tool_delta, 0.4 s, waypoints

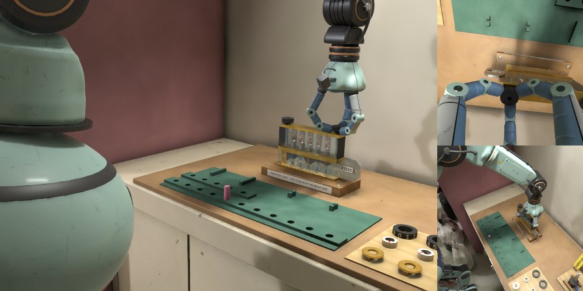R 250 219 917, -1 100 0, -39 0 92, 21, tips 0 -19 132, 15 9 132, -15 9 131. Base. Camera 341, 0 26 97, 100 -1 0

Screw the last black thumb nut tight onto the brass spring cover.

R501500499500500603485t500508496i490495494m508494494 B500500500
